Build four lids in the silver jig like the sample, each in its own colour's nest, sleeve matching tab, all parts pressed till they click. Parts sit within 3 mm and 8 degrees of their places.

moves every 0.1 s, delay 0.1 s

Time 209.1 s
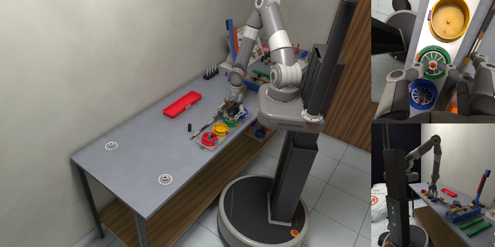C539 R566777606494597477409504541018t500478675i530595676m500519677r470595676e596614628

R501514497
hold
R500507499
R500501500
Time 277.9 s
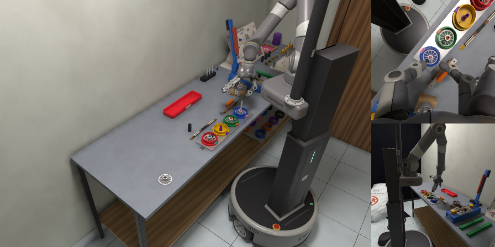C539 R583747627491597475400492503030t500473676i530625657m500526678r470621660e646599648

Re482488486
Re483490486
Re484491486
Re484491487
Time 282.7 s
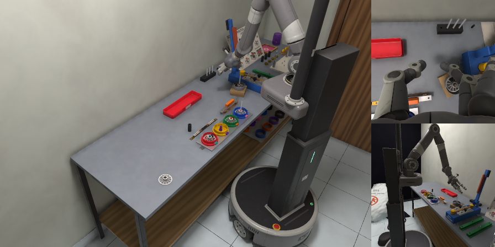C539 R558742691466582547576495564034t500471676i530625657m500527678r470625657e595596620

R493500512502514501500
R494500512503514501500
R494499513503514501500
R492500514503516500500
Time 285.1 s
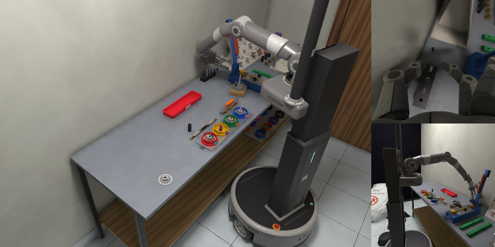C539 R545760756533570563590495458034t500471676i530625657m500527678r470625657e573653650

hold
hold
hold
R499511500t500505500m500496500
R498521500
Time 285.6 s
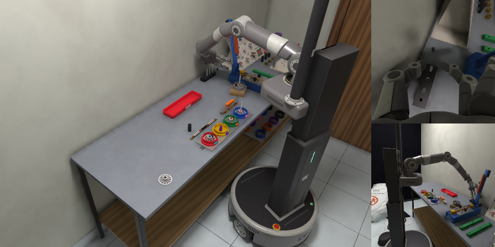C539 R545760756533570563591495458034t500471676i530625657m500527678r470625657e573654651

R499527500t500505500m500496500
R499525500t500505500m500496500
R500521500t500505500m500496500
R500516500t500505500m500496500
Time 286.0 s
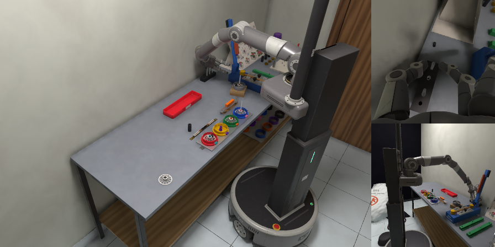C539 R545771756533570563591495458023t500476676i530625657m500523678r470625657e572664652

R501510500t500505500m500496500
R500504500t500505500m500496500
Rt500505500m500496500
Rt500505500m500496500
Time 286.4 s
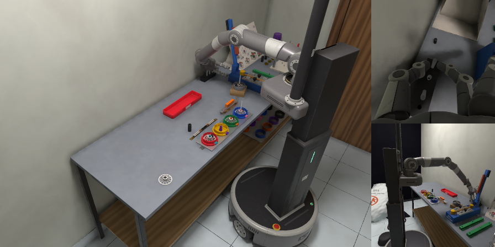C539 R544775756533570563591495458013t500482676i530625657m500518678r470625657e572666652

Rt500505500m500496500
Rt500505500m500496500
R501498500t500505500m500496500
R501489500t500503498i500499501m500496498r500498501
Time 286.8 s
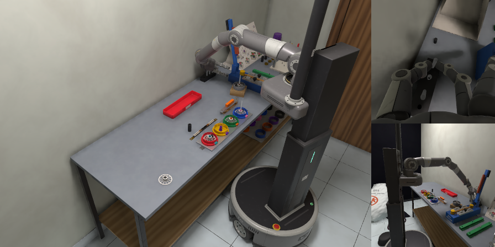C539 R545775756533570563591495458005t500486676i530625657m500515678r470625657e572665652

R500478499t500505497i500495504m500490496r500495505
R499466493t500508495i500493506m500485493r500493506
R500461483i500493506m500486494r500492506e498457485
R499464466t500509496i500492506m500486494r500492506e494452475
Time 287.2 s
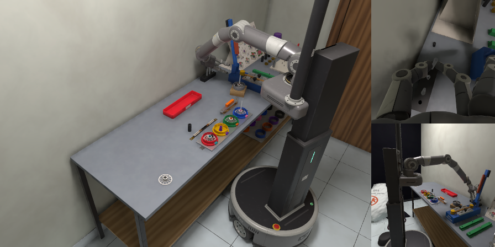C539 R545764754533570563591495458003t500487675i530620661m500514677r470620661e571651648

R499474450i500492506r500492506e491454467
R500484441i500492506r500492505
R500493439i500492505r500492505
R500498439i500492505r500492505
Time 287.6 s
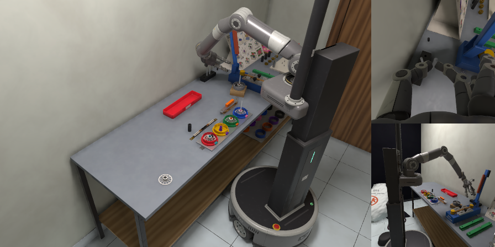C539 R545754735532570563591496459003t500487675i530612667m500513677r470611667e568636637

R500500441499500499500i500493504r500492505
R501500455500493499500i500493504r500492505
R502500471500486499500i500494503r500493504
R503501481499483500500e496487470
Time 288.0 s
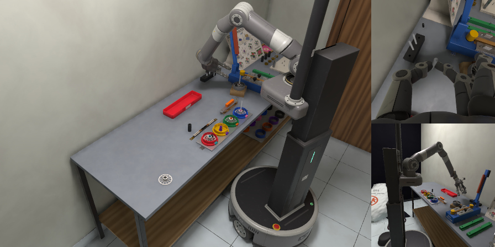C539 R545753709527570566594495466003t500487675i530602673m500513677r470601674e565624619

R502500486499483500500i500496502
R501500486500482500500i500496502
R502500488500484500500
R503500490500488500500
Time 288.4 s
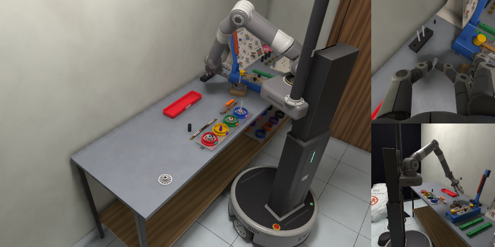C539 R545753703508570570600495493003t500487675i530597676m500513677r470598675e563621605

R502500493500489500500e495501481
R502500493500490499500e499498490
R503500492500490499500e507491506
R502500493500489500500e513486518
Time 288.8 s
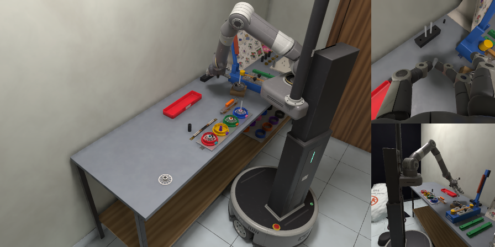C539 R546753699497570571599495509003t500487675i530596676m500513677r470598676e563619602

R502501492500486500500e520483528
R503500488500482500500e526481534
R503499486500479501500e529482535
R503499484499475501500e531485537
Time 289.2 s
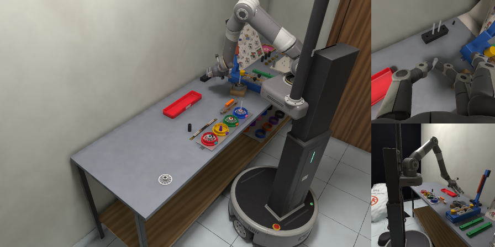C539 R547754694481570568594494532003t500487675i530596676m500513677r470598676e573612615

R504500482499472500500
R505500481499470501500
R506500481499469501500
R506500482500468500500e530497532
